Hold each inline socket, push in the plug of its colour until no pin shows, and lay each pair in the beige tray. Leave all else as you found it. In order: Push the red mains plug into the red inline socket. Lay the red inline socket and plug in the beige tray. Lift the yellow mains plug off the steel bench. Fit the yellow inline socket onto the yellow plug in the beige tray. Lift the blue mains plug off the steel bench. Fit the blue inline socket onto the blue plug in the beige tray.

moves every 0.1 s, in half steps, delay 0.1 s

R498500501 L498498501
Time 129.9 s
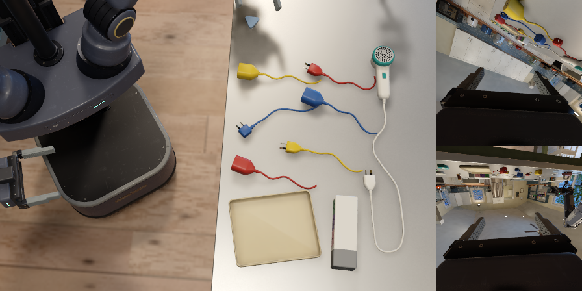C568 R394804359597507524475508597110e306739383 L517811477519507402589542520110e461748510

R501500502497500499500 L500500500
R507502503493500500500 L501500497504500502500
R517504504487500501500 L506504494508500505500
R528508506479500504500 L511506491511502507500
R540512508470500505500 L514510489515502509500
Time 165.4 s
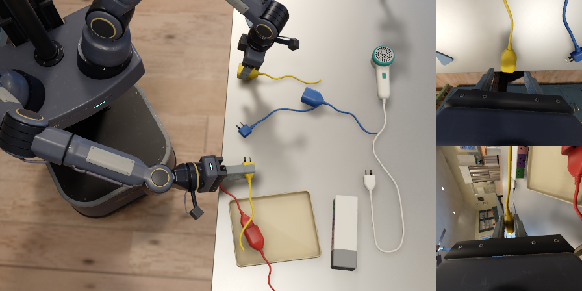C568 R510816362594528518473596493019e383773371 L506835447473596504481499402066e463740480

hold
hold
hold
L497504499
L496512500
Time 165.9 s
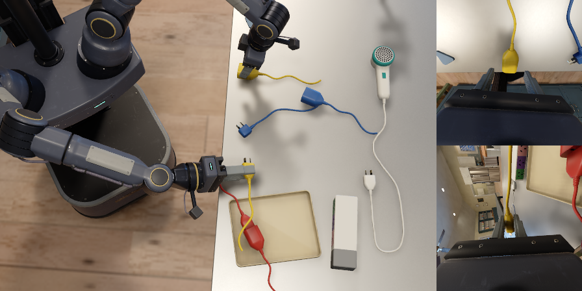C568 R510816362594529517472596492019e383773371 L507836447473596505481499402066e463740480

L493526500
L493536500
L491542501
L491542501501502497500
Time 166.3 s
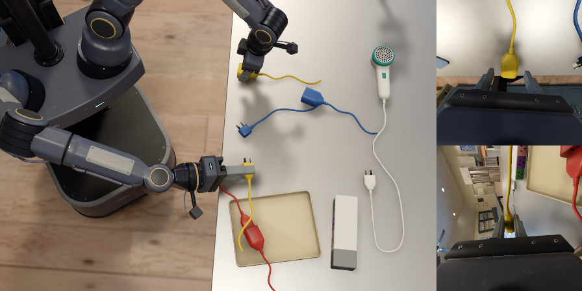C568 R510816362594529517472596492019e383773371 L506842447473596505481500402066e465742479

L494530501
L496518500
L498508501
hold
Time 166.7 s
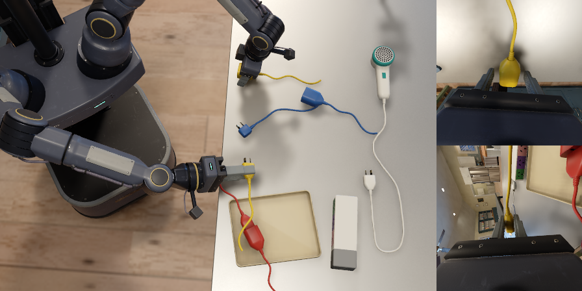C568 R510816362594529517472596492019e383773371 L505848447474596505480500402066e468743479

hold
L496496500500500500460
L496496500500500500460
L497498499500500500460
L498498501
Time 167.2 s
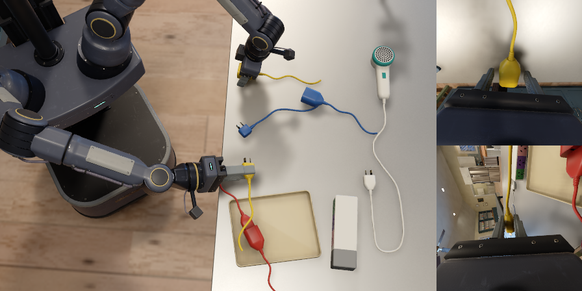C568 R510816362594529517472596492019e383773371 L505848447474596505480500402066e468743479

L498498501
L498498501500500500460
L498498501500500500460
hold
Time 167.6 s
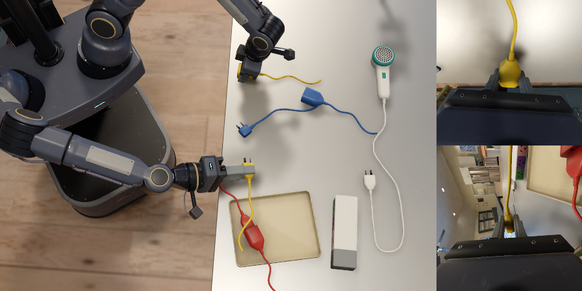C568 R510816362594529517472596492019e383773371 L505848447474596505480500402039e468743478

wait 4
L497490499
L497478499
L497460499499498498500
L497448495500496500500
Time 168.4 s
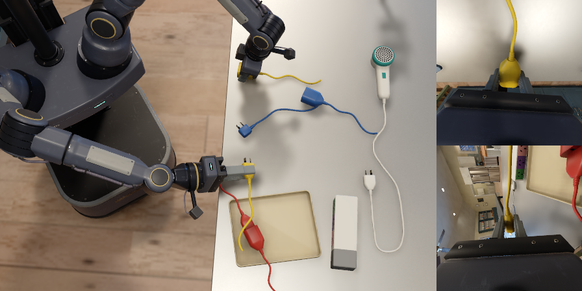C568 R510816362594529517472596492019e383773371 L505846447474596505480500402039e467743479

L496444486500488500500
L497452476500480500500
L499466465502472499500
L498478456503464501500e508504495
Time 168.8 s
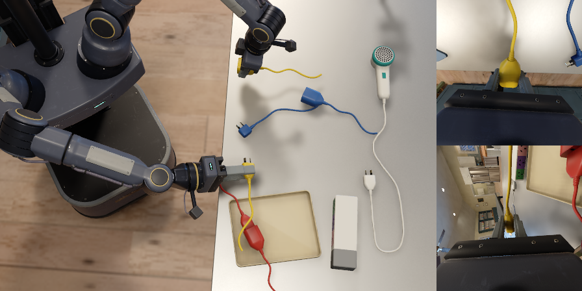C568 R510816362594528517472596492019e383773371 L505836444474597503488500401039e463740479

L498484452503460501500
L499488453501460502500
L497486450500460500500
L497486450501460502500
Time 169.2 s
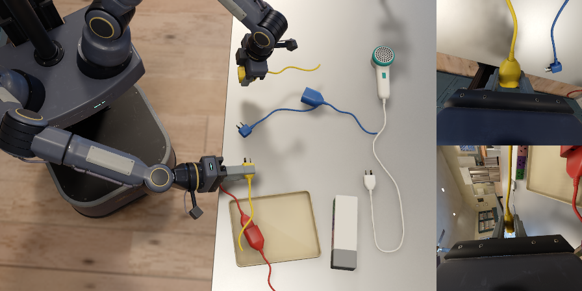C568 R510816362594529517472596492019e383773371 L505833435473596498515502401039e464740478

L498486452501460502500
L500488451502458503500
L500486451502458503500
L499486449502460503500
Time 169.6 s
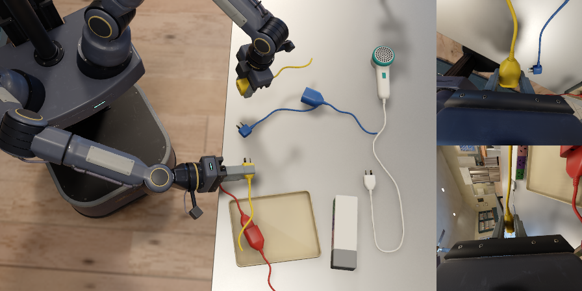C568 R510816362594529517472596492019e383773371 L505830425473596492543504410039e465741475

L497486450500460504500
L497486450500458504500
L498486452501460506500
L498486452501460506500
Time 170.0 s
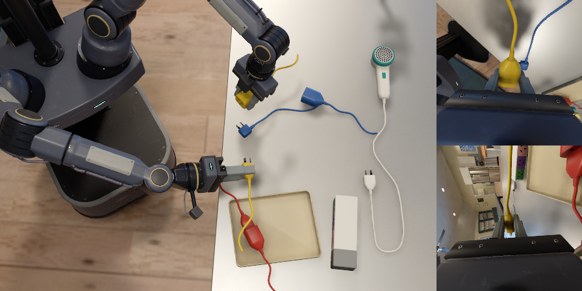C568 R510816362594529517472596492019e383773371 L505828414474595485567507426039e466742471

L498486452503460508500
L497486450501460509500
L499486449501460509500
L500486451501460509500
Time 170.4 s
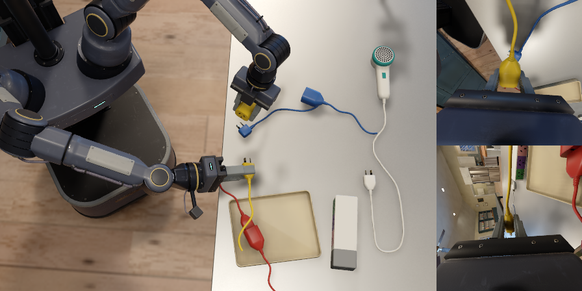C568 R510816362594529517472596492019e383773371 L505826404473594479585513448039e467743467

L498484452501460509500
L497486450502460511500
L498486452502462511500
L500486451502462511500
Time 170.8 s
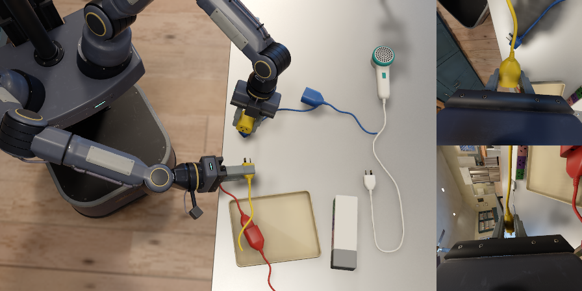C568 R510816362594529517472596492019e383773371 L505823393474592473595520475039e468744463

L499486449501466509500
L499490449500474507500e512516474
L498490452500484504500e513518475
L499494461499492503500
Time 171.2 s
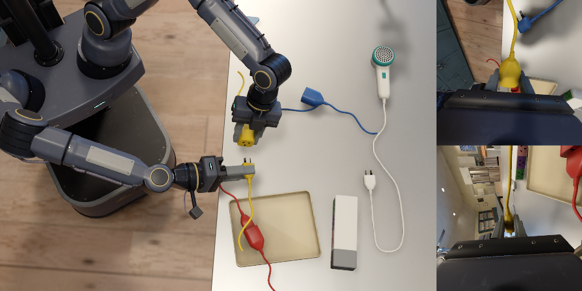C568 R510816362594529517472596492019e383773371 L505821383474591467596526498039e469746457

L498494471498496501500
L498496482500498500500
L499496491
hold
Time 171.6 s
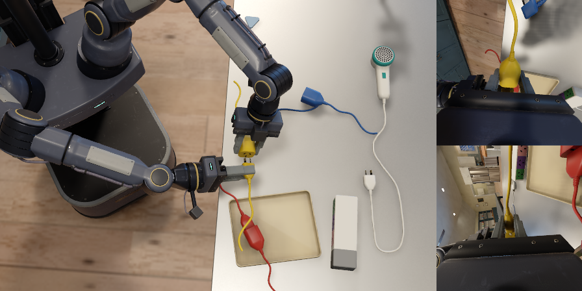C568 R510816362594529517472596492019e383773371 L506820376474591466596528502039e470748454

hold
hold
hold
R497498502503500501500
R496498505
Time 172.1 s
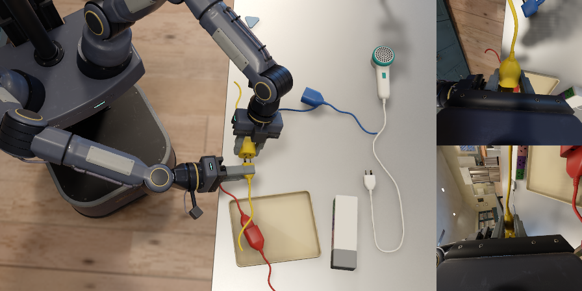C568 R510816362594529517472596492019e383773371 L506820376474591467596528502039e470748453

R497496507503502501500
R496498509
R496498512
R497500514
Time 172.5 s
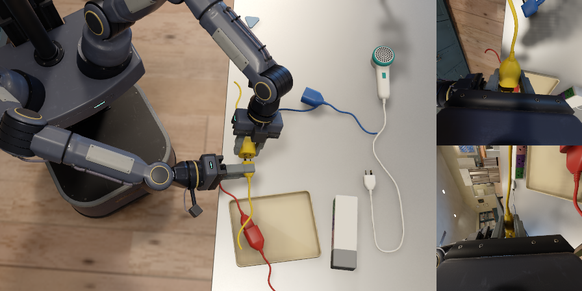C568 R510816363594529517472596494019e383772371 L506820376474591467596528502039e470748453

R498498515502498499500
R498500520
R498500523
R498500523
